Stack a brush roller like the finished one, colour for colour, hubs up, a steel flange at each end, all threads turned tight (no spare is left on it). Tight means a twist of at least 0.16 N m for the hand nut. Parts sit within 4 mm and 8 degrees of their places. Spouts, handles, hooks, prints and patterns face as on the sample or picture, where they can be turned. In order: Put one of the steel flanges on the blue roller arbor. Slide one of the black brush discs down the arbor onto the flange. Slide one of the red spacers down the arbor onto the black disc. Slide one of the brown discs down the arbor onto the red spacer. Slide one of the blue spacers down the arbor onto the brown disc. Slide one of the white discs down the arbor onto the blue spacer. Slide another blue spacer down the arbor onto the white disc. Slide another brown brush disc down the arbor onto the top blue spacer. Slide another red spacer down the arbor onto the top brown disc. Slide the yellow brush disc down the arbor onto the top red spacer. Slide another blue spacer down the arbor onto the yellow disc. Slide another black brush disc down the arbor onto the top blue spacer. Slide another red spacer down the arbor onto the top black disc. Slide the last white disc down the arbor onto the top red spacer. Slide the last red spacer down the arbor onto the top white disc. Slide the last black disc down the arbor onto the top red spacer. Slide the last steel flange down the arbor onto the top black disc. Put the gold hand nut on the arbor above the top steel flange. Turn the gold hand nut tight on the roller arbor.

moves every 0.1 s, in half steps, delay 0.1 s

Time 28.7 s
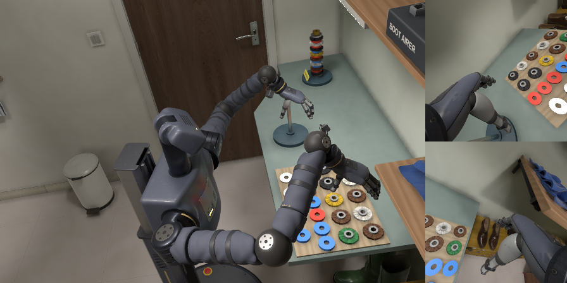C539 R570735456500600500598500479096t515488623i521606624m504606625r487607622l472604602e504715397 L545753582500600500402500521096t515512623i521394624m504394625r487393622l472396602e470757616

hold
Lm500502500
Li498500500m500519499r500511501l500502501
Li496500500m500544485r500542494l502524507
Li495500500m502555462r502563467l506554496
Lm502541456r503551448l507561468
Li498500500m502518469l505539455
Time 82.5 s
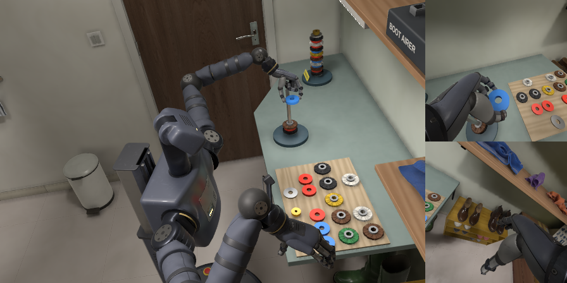C539 R523718393500600500598500479096t515488623i521606624m504606625r487607622l472604602e456720351 L543739601505587452401497484033t515486624i515420625m506455563r490457556l478458551e440716615

L492484602500476500500
L492494584502480500500
L494500560502488500500e502494498
L497502530500494500500
hold
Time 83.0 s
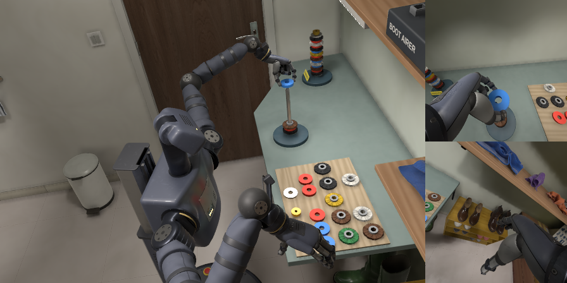C539 R523718393500600500598500479096t515488623i521606624m504606625r487607622l472604602e456720351 L542735625514587453406497466033t515486624i515420625m506455563r490457556l478459551e440715615

hold
L500500500502500500500
hold
L500502500
L502516498
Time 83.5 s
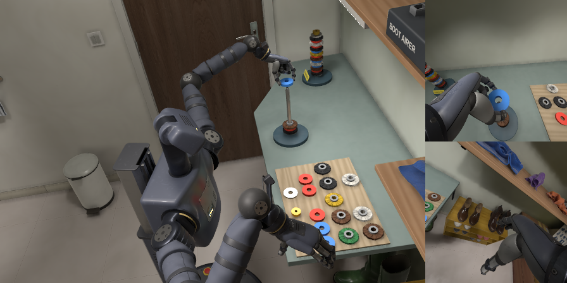C539 R523718393500600500598500479096t515488623i521606624m504606625r487607622l472604602e456720351 L542735626514588454406497465033t515486624i515420625m506455563r490457556l478458551e440715615

L502530498
L500534500
L500532500
L500532500
L500534500
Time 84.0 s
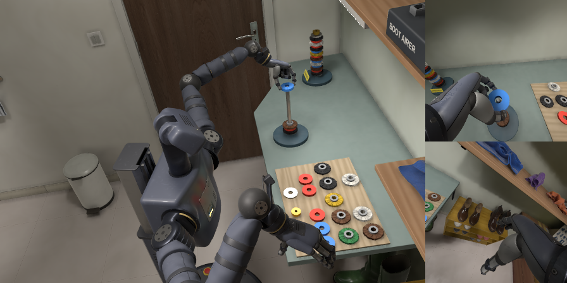C539 R523718393500600500598500479096t515488623i521606624m504606625r487607622l472604602e456720351 L542742626514588454406497465033t515486624i515420625m506455563r490457556l478459551e439717615

L498554498
L500576500
L500594500
L500602500
L500604500
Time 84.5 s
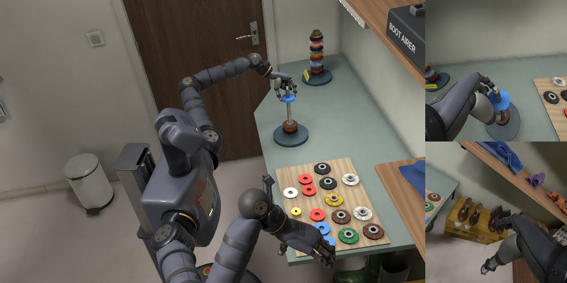C539 R523718393500600500598500479096t515488623i521606624m504606625r487607622l472604602e456720351 L542759626514587454406497465033t515486625i515420625m506455563r490457556l478459551e437721616

L500602500
L498594500
L498580500
L500556500
L500534500
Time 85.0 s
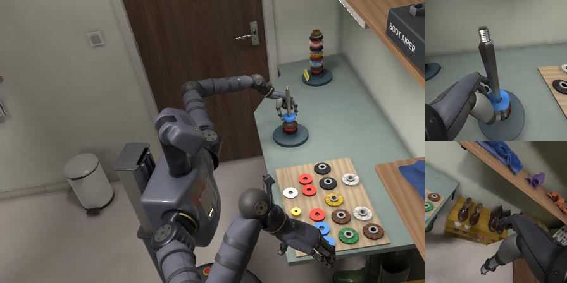C539 R523718393500600500598500479096t515488623i521606624m504606625r487607622l472604602e456720351 L542785626514587453406497466033t515486625i515420625m506455563r490457556l478458551e438727617

L500514500
hold
hold
hold
Lt500493500i501506500
L500498500t499500500i500500501
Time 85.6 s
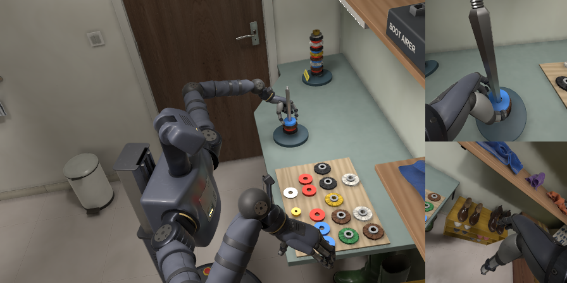C539 R523718393500600500598500479096t515488623i521606624m504606625r487607622l472604602e456720351 L542790626514588454406497465033t516486625i515420625m506455563r490457556l478459551e439728618

Lt500501500i500498500
Lt500503500i500498500
Lt501504500i500497500
Lt500507500i500494500m500501503r500501502l500501502
L500498500t500502500i500498500m500501506r500504503l500501504
L500482500t499509500i500492500m500500507r500501505l500501503
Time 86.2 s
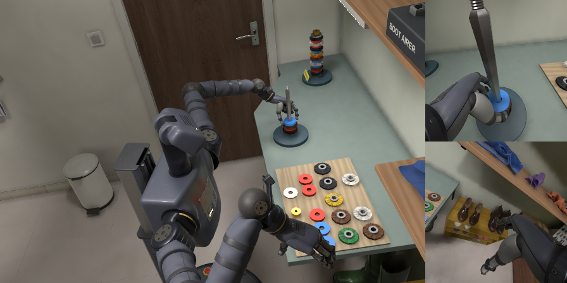C539 R523718393500600500598500479096t515488623i521606624m504606625r487607622l472604602e456720351 L542790626514588454406497465041t516491625i515415626m506456563r490457556l478459552e439728617

L500456500t500509500i500491500m500500506r500501503l501501505
L500428500m500500505r500499505e494476495
L498406500m500500504l501501504e493468493
L500394500t500501500l500500502
L500390502r500500502l500500501
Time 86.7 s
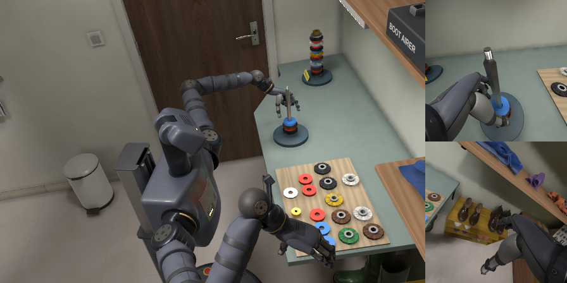C539 R523718393500600500598500479096t515488623i521606624m504606625r487607622l472604602e456720351 L542778626514588454406497465056t515502625i515405626m506457572r490459563l479460558e437724616

L500392502
L500392502
L502392498498502500500r500501501
L505394492498508500500
L519422468500514500500
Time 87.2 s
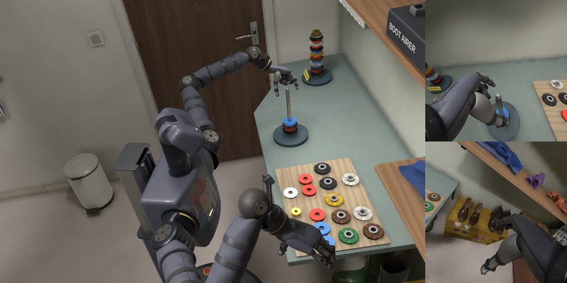C539 R523718393500600500598500479096t515488623i521606624m504606625r487607622l472604602e456720351 L542749627514588454406497465056t515502625i515405626m506456574r490459565l479461559e438718615

L538460437500520500500
L550498418500524500500e548504507
L553526413500524500500e546510506
L550546414498522500500
L548556420498520500500
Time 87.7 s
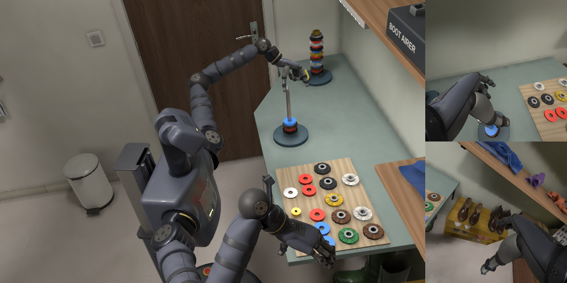C539 R523718393500600500598500479096t515488623i521606624m504606625r487607622l472604602e456720351 L551738610505588452401497483056t515502625i515405626m506456574r490460566l479461559e450718617

L545562424500520500500
L543566426500520498500
L543568426500520498500
L543568428500518500500
L543568428500520500500
